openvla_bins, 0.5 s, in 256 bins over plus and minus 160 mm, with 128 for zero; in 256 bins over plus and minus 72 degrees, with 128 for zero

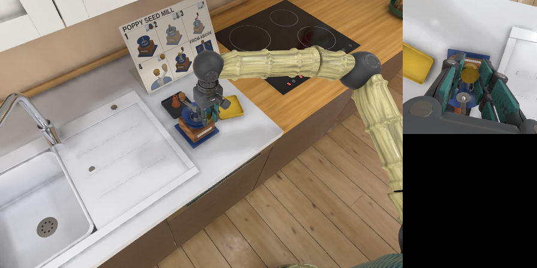R 22 -61 925, 1 55 83, -86 43 -27, 27. Camera 908, 0 -54 -84

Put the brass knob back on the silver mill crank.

98 89 144 127 98 83 0
